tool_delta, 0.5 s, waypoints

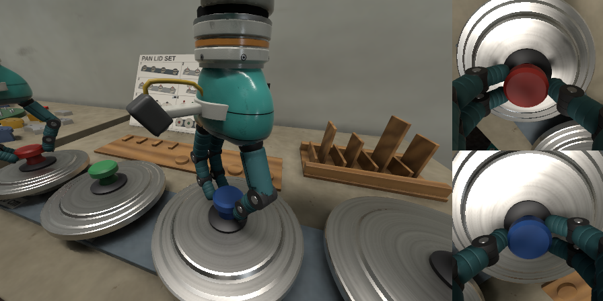R 2 151 152, -1 100 -1, -60 0 80, 31, tips 0 -24 145, 12 23 146, -12 25 146. L -386 152 281, -1 100 1, 77 0 64, 31, tips 0 25 145, 12 -24 147, -12 -24 147. Base. Head 19 29. Camera 236, 0 48 87, 100 0 0

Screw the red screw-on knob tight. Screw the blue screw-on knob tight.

R499501501499500621485t500515495i500489496m500488496 L500500500500500623485t500485495i500512497m500513496 B500500500 E499500
